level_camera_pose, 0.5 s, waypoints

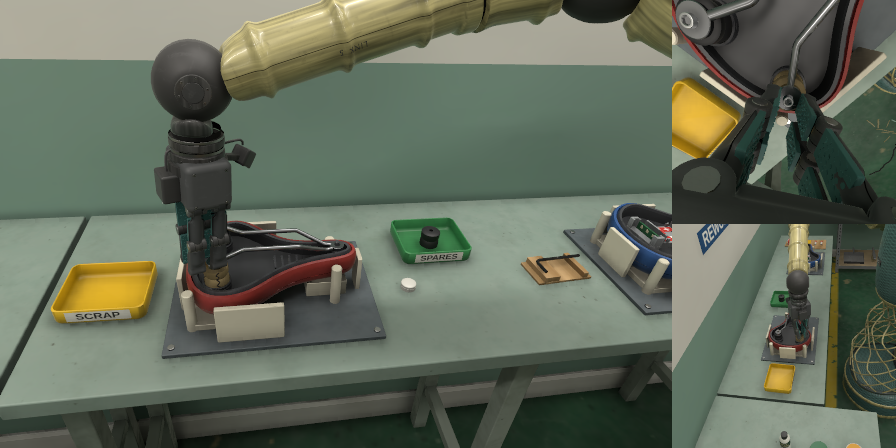R -160 389 490, -5 100 -4, 56 -1 -83, 18. Camera 511, 3 56 83, 100 -5 0
R460597373495600496556499417018

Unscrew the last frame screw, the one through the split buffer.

R462597372498600493597500474000
